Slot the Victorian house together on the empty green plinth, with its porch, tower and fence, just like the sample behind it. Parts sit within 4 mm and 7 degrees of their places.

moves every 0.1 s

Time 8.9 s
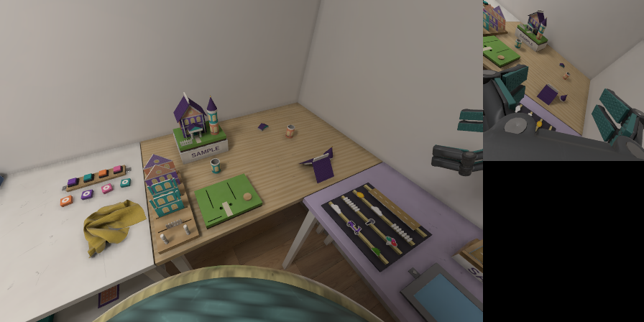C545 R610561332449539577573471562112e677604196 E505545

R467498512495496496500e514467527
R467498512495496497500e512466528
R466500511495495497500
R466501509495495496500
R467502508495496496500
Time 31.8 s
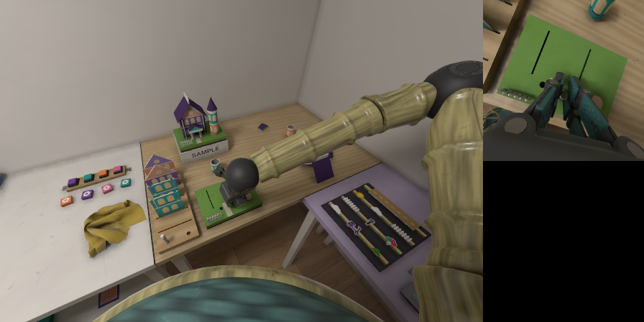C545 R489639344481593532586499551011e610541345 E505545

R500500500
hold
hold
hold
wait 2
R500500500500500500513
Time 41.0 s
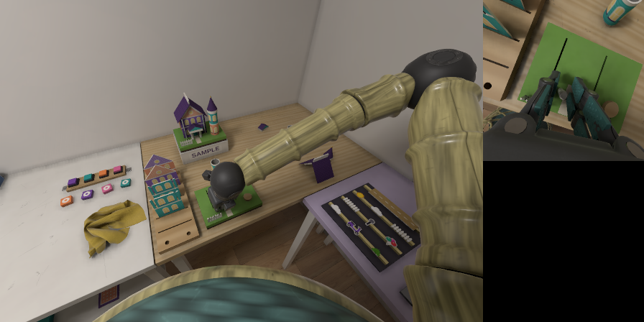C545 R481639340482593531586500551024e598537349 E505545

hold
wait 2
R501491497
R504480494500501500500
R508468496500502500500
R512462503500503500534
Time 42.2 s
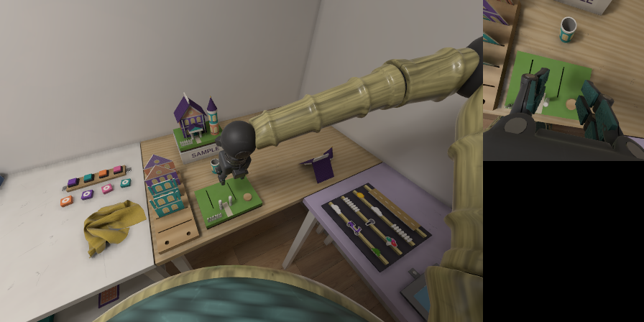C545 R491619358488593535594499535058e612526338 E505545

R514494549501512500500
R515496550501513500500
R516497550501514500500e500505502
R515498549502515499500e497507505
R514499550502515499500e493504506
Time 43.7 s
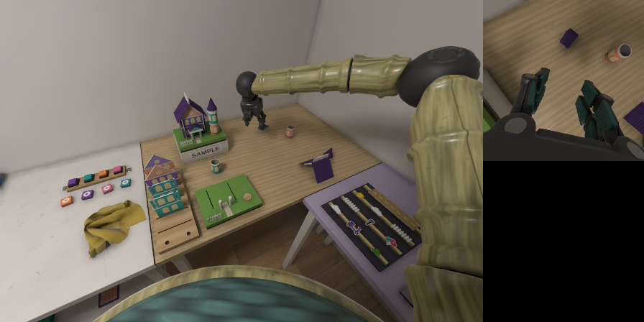C545 R516621441519591535589499455058e597537349 E505545

R514511549502512499500
R514512548502511499500
R514515546502510500500
R514518544502509500500
R513521537502508499500
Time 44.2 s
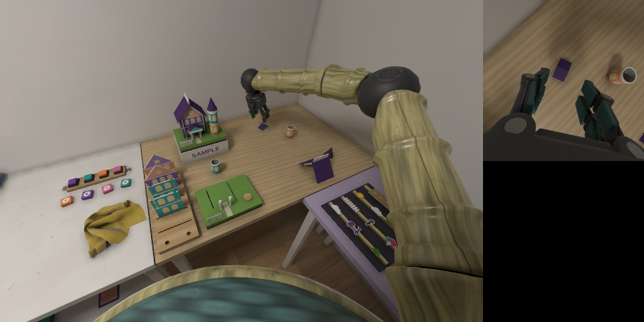C545 R524628467527591532578499437058e582549356 E505545

R511522527502506499500
R507518516
R504513508
R501508503501500500500
hold
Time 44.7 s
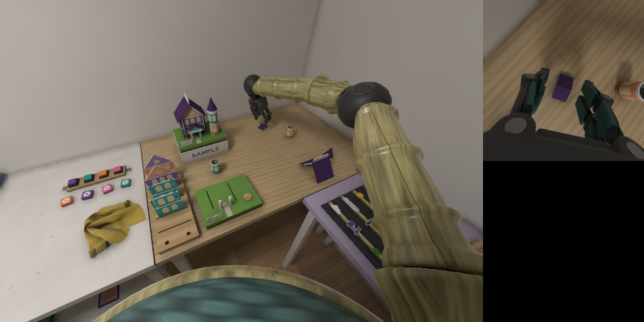C545 R528637475529591531574499433058e576557359 E505545

hold
R499499499
hold
hold
R499505497500503500500
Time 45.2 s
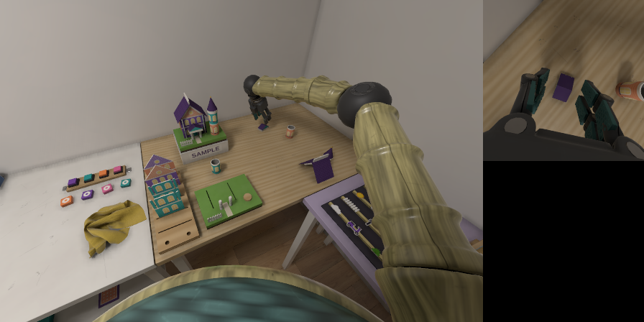C545 R528637475529590531574500433058e576557359 E505545

R499512495499505500500
R500517497499505499500
R503518500500505499500
R504516501
R504513502
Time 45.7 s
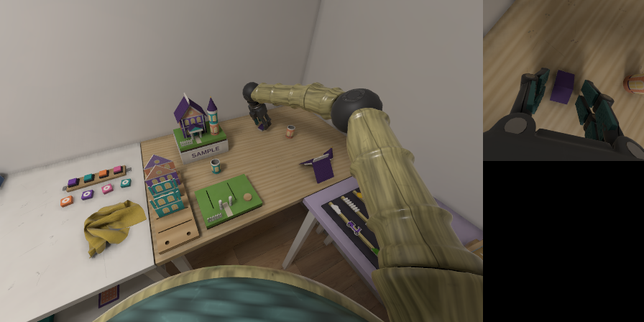C545 R529646474532590529568499427058e574561360 E505545

R502509503
R501506502
hold
hold
R500500500500500500467
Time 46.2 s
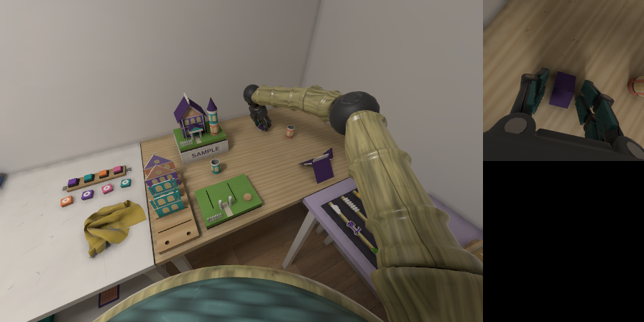C545 R530648475532590529569499427058e573563360 E505545

hold
hold
hold
hold
hold
R500491499500499500500
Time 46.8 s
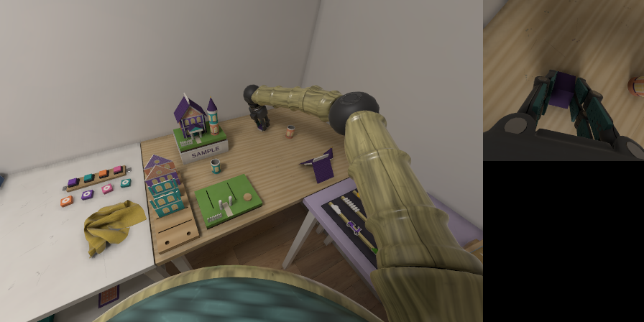C545 R530648475532590529569499427033e573563360 E505545

R499481497500497500500
R496470488500491500500
R492465478500486500500e532473490
R491467471500484501500e537472487
R490474468499482501500
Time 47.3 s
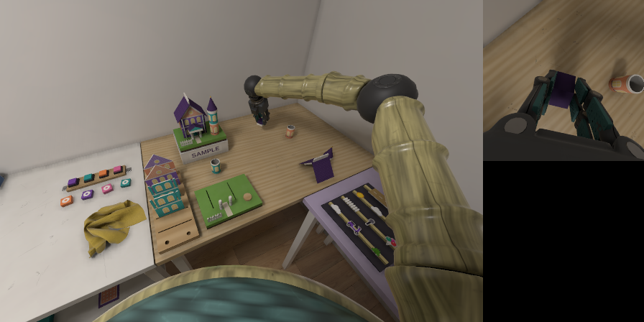C545 R527633467526590535581499441033e586551356 E505545

R488479467499481500500
R488483467499482500500
R489487468499482500500
R490489470499481500500
R490490470499481500500
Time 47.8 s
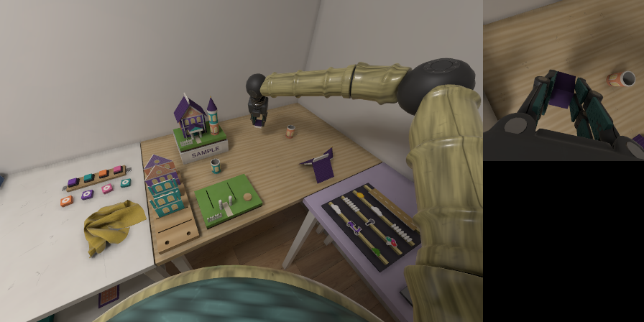C545 R520624448511590542597499477033e601541349 E505545

R490490470499481501500
R490492471499482501500
R490493472500482500500
R490494472500481500500
R491494472499481500500
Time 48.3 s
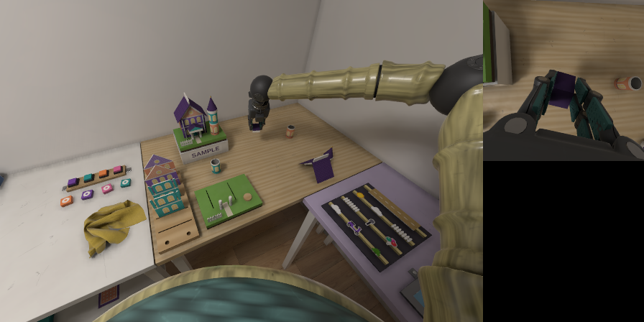C545 R515620432496590543599499512033e613537342 E505545

R491494473499481500500
R490495473499481500500e518504491
R490496473499481501500
R491496473500481501500
R491496473500481500500
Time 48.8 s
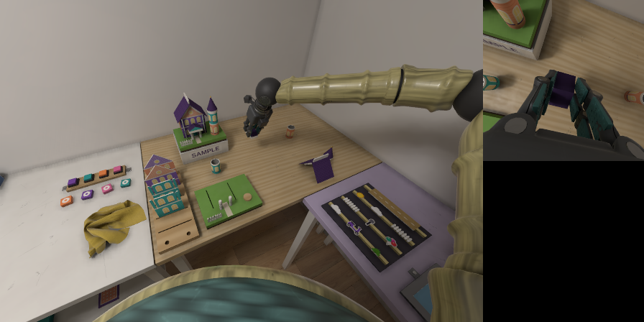C545 R510617417481590538589500546033e623538337 E505545

R490497473499482500500
R491497473499482500500
R491497473500481500500
R491497473500481500500
R491498473499481500500
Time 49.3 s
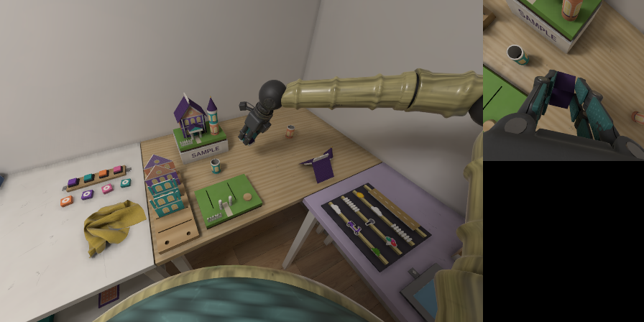C545 R505615402469591529567499574033e629540333 E505545

R490499473499481500500
R490499473499482500500e508511498
R490498472500482500500e507510498
R491499472500481500500
R490500471499481500500
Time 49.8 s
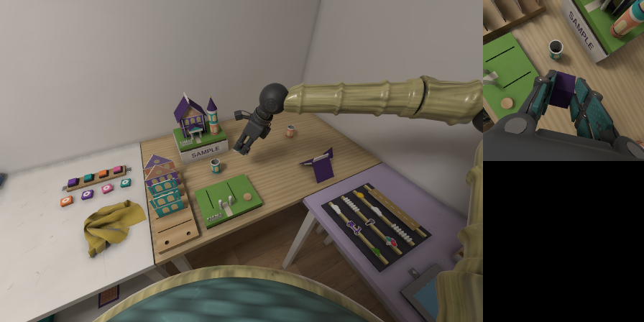C545 R500614386461591516537499593033e632544332 E505545

R490500471499482500500
R490500470500481500500
R490501469500481500500
R489502467499482500500
R489502467499482500500
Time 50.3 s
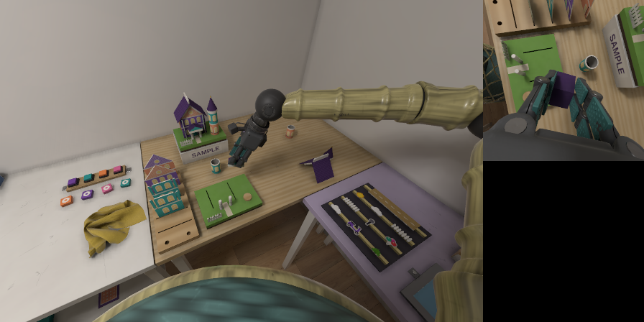C545 R494615369458591501502500600033e633547332 E505545

R489504466499481500500
R488505464499481500500e495511507
R487507462500482501500
R487511461500483500500
R488516464499484500500
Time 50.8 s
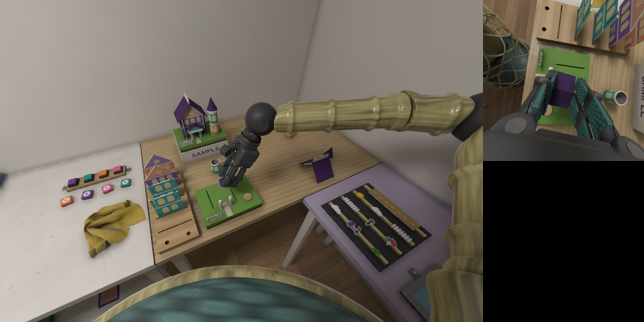C545 R488619349460591487468500595033e630551336 E505545

R490520470499487500500
R494519482500491500500
R498515493500495500500
R500508498
hold
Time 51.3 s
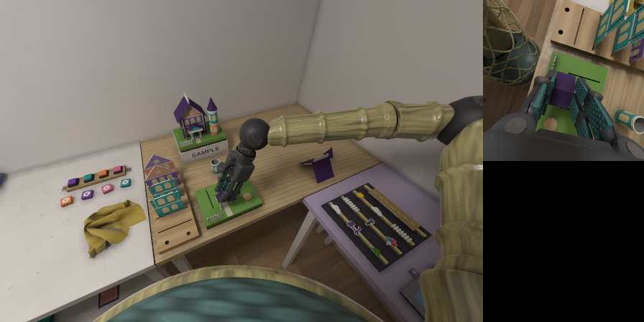C545 R486627342461590481457501590033e626556339 E505545

hold
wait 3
R499501500
R499502500500501500500
R500503500
R500503500
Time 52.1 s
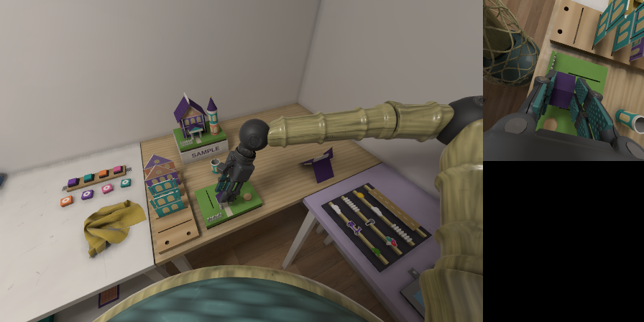C545 R486628342461590481458501591033e626556339 E505545

R500504500
R500505500
R500505500
R499505500
R499506500
